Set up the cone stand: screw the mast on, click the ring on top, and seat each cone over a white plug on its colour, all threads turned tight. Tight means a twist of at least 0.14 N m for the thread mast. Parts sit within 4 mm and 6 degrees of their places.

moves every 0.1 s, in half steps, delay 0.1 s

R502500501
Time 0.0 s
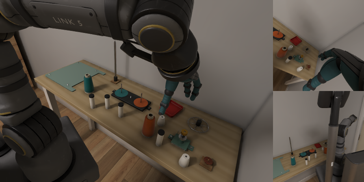C535 R526554318500600500577500563081t513490603i518589604m503590605e432515319

R499508516502500501500t500506501i500494501m500494500
R496522545503500502500t500511501i500489501m500488500
R492540580505498503500t500512501i500488501m500488500
R488556613508498505500t500512500i500489500m500488500
R486568635510496506500t500506500i500497500m500498500
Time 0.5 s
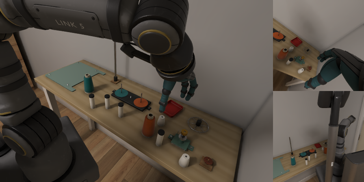C535 R525557325499600502577500564064t513501605i518577606m503578605e430515320

R483576648514496508500t501525498i500485499m500492499
R481578651514496511500t500503500i500497500m500496500
R477578653514496511500t501514498i500491499m500493499
R475574654517496511500t500491500i500504500m500500501
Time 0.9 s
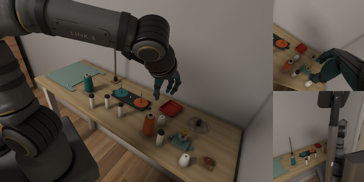C535 R522567345495600507576499565040t513517604i518566605m503571605e429515320

R469572655517496511500m500501500
R465568655519496512500
R459564656519496512500
R453560655520496513500
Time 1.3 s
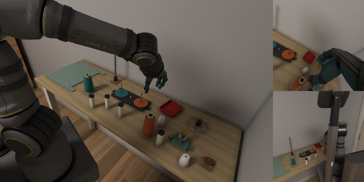C535 R517580372488598516575498567049t513509604i518570605m503570605e435515319

R448558654520496513500
R444556654520496513500
R443554655520494513500
R441554654519494512500
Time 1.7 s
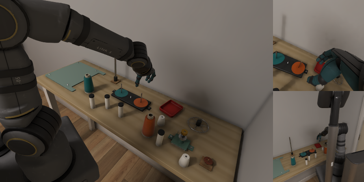C535 R510588393481595525573497568050t513508604i518570605m503571605e443515320

R440556653519496512500
R438558652519496512500
R436560651519496512500
R434562650519496512500
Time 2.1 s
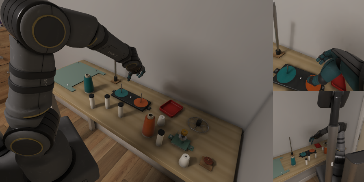C535 R500597417475591533572495569050t513508604i518570605m503571605e457518325

R433564649520496510500
R434566647518496509500
R434568647515498510500
R440570634514498508500
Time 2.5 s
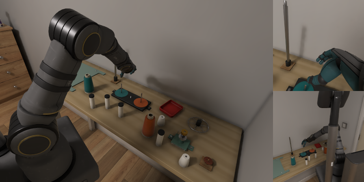C535 R489606440468586541570493571050t513508604i518570605m503571605e469527338

R444572616512498507500
R456566586
R469552556
R483534532504500500500
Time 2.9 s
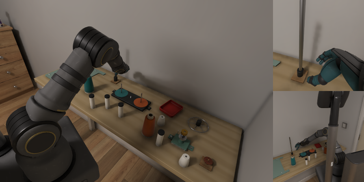C535 R479617460464582545570492571050t513508604i518570605m503571605e473539353

R493518515
hold
hold
hold
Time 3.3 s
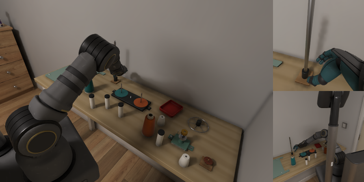C535 R477622464463581546570491571050t513508604i518570605m503571605e474544357

hold
hold
hold
R504496498
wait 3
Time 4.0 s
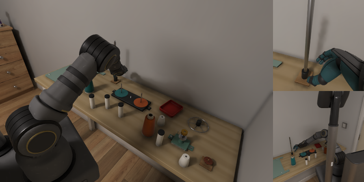C535 R477621464464581547570490571050t513508604i518570605m503571605e474544357

hold
R495516508t500504500i500497500m500497500
R487532518t500506500i500495500m500495500
R479550527t500506500
R475556532t500505500i500495500m500495500
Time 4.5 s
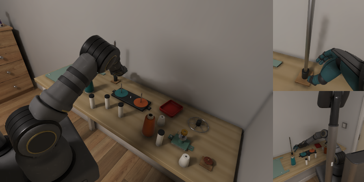C535 R477623465464581547570490571045t513511604i518568605m503568605e474545358

R476552530t500504500i500495500m500495500
R480544525t500504500i500495500m500495500
R488528516t500504500i500494500m500495500
Rt500504500i500494500m500496500
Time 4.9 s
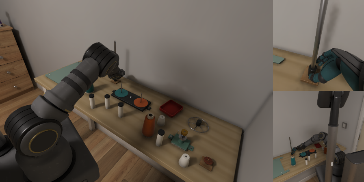C535 R472632470463581546570491571032t513517604i518561605m504561605e473554364

R499504502t500504500i500494500m500496500
Rt499504500i500494500m500496500
Rt499504500i500494500m500496500
Rt499500500i500499500m500496500
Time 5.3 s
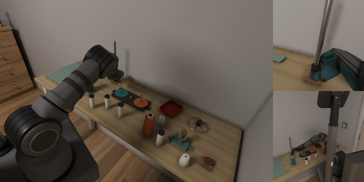C535 R472633471464581547570490571022t513521605i518554606m504556605e473554365

Rm500495500
Ri500500499m500495500
Rt500502500i500497499m500501500
Rt501511498i500492498m500499499
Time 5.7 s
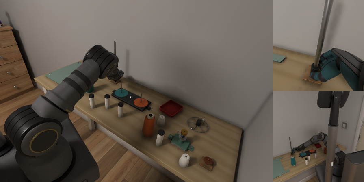C535 R472633471464581547570490571021t512520605i518554606m504553606e473554365

Rt502519495i499487496m500496498
Rt502520494i499486496m500494498
Rt501515496i499488497m500495498
hold
R501496498i499489496
R501478498
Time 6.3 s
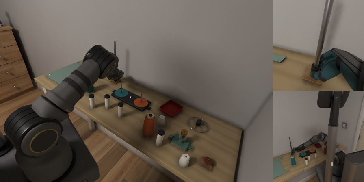C535 R472633471464581547570490571018t512522605i518553606m503552605e473554365

R505458496500502500500
R520442484500510500500t502516495i500488496
R538440469498520499500t502515495i500489496
R562454449497530501500
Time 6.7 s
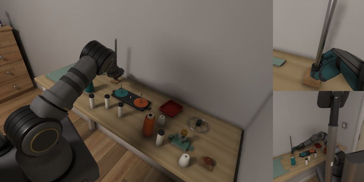C535 R473628470465581547571490569018t512522604i518553606m503552605e471551364

R577470430497538501500t502516495i499489496
R577474414496542500500t502519495i499488496m501495498
R569470401497546498500t503521494i499486495m501494498
R552464394495548497500t503522493
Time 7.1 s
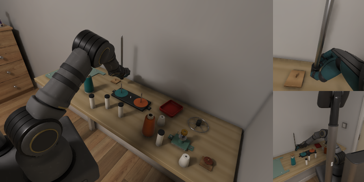C535 R484623460474581552584491554018t512522604i519552605m504552605e469541359

R542462387497548498500t503521493m500493497
R537470384494548499500
R537482384496548500500
R537502388494546499500
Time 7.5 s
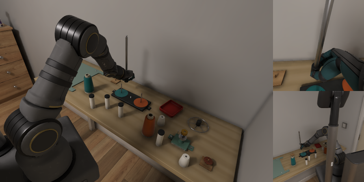C535 R492617441491583555596491528017t512523604i519552605m504552605e462529349

R536520397497544498500
R531538416497538498500
R524548439497532498500
R513548464496522500500
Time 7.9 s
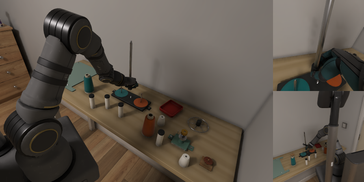C535 R497620428503584555599491509017t512523604i519552605m504552605e460526346

R507540481497514501500
hold
R502512497500504500500
hold
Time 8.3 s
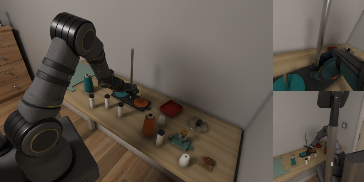C535 R499626424507584553600491501017t512523604i519552605m504552605e462529349

hold
hold
hold
R501502498506500501500t504521493i498485495
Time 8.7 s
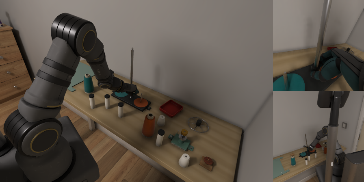C535 R499627424507584553600491501017t512523604i519552605m504552605e462529350

R501506498511500502500
R501514498511500502500
R501518498
R500520500
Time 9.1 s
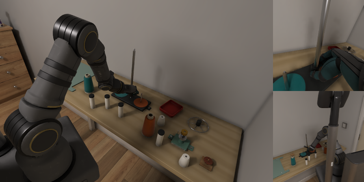C535 R499628425507582557600492500017t513523604i519553606m504552605e463530350

R500520500502502501500
R500514500502516501500
R498508499502532501500
R497502501500544500500
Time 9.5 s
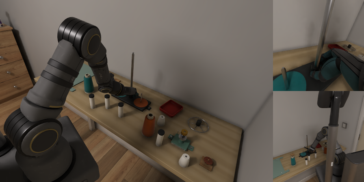C535 R499631425509581557600492496017t513523604i519552606m504552605e464532352

R497502501500550500500
R497502501500554500500
R497502501499552502500
R497502501499538502500
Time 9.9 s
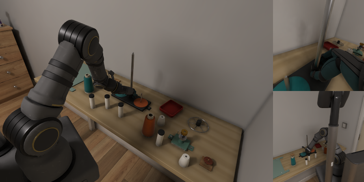C535 R499631424524581554595492471017t512523604i519552606m504552605e462535356

hold
hold
R500502500500504500500
hold
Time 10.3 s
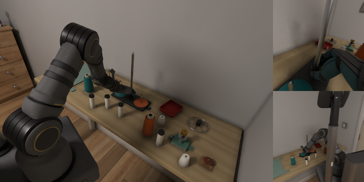C535 R499631424530581550591492458017t513523604i519552606m504552605e461537359

hold
hold
R497500501498500503500t503516495i498489496m500495498
R493498500497500505500t501506499i499496499m500498500
R486498500496500510500t500499500i501500500m500501500
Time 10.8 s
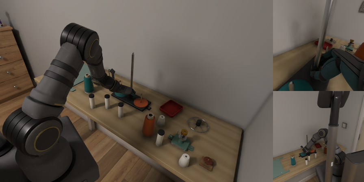C535 R499631424531581549590492458017t513523604i519552606m504552605e461537359

R478498498495498511500t500498500i501500500
R472498485496498514500t500497500i500500499m500501499
R473500471495498516500t500498500i499498499
R499500468494500513500
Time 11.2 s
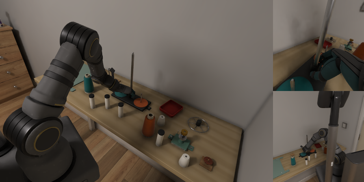C535 R496631423526584547591496458026t513521604i520562607m504556605e461535357

R533500478495500511500i498491498e523492479
R556500516i499492498
R560500552t500501500i500500499
R520500567i500503500m500501500
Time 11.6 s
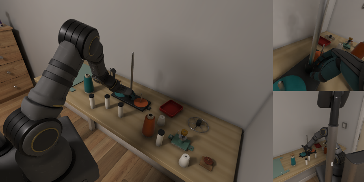C535 R498631421521586546591500458022t513520604i519554605m504555605e463534355

R484498556
R462500516t504508499
R459498475t501503500
R466500448i499500500m500499500
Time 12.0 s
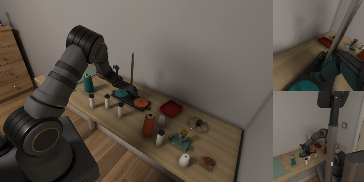C535 R499631429521587545591500458024t512521604i519557605m504557605e464539359

R471500437
R497500448m499491498
R528500470i499492499
R555500513i500493499m500499500
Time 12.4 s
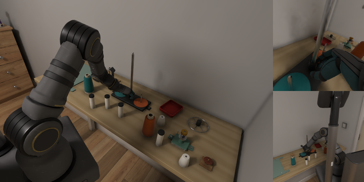C535 R495631421521587546591500458024t513522605i518561606m504557605e463534356

R558502550i500498500m500501500
R520500567i500501500
R486500557m500501500
R463500517t505508499
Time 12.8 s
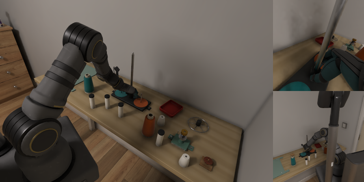C535 R501631427521587545591500458025t511518605i518556605m503556605e465538358

R459498475t502503499
R465500447t500501500
R471502437t499499500
R495502447m500492498
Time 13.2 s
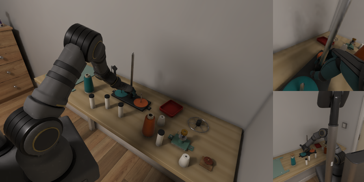C535 R496631425521586546591500458027t513523604i519562606m503561606e463535357

R528500470i498492499
R555498513i499493499m500499500
R557500552i500498500m500501500
R521500565
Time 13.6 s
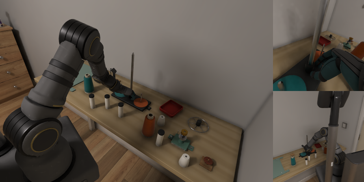C535 R498631421521587546591500458022t513522604i517556605m504556605e463534355

R486500557t505505500i500501500
R464500515t505508500i500501500
R458498476t502503500
R466500448
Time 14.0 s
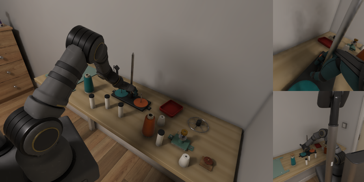C535 R499631429521587545591500458023t513522604i518556605m504557605e464539359

R470502439t499499500m499494499
R495502447m499492498
R528500470i499492499
R555498513i499493499m500499500
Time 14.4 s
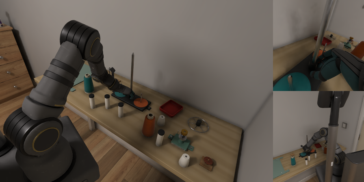C535 R495631422521587546591500458024t513522604i518561606m503557605e462534356

R558500550i500498500m500501500
R519500564
R484502556t505505500i500501500
R464500515t505508499
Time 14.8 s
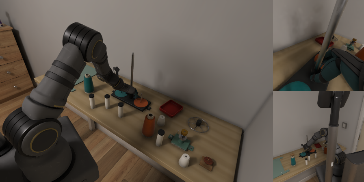C535 R501631426520587545591500458028t509516605i518556605m503556605e465537357

R460498477t502503500
R466498448t500501500
R467500439t499499500m500494499
R471500451m500492498
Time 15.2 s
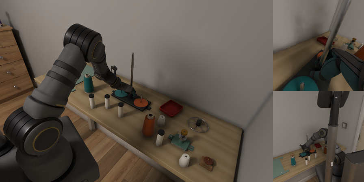C535 R497631426521586546591500458026t513523605i518560606m503563607e463537358

R480500471i499492499
Ri500492499m500499500
Ri500496499m500501500
Ri500500499
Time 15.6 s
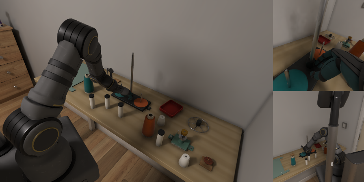C535 R493631420521587546591500458021t513522604i518555605m503556605e461534356

Ri500502500m500501500
R506498499
R525500494
R549500497
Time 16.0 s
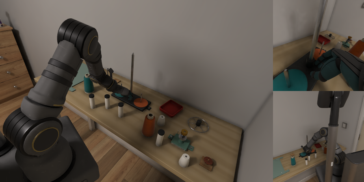C535 R493631420521587545591500458022t513522604i518556605m503557605e462534356

R563500523
R558500555
R520500567
R484500556t505505500
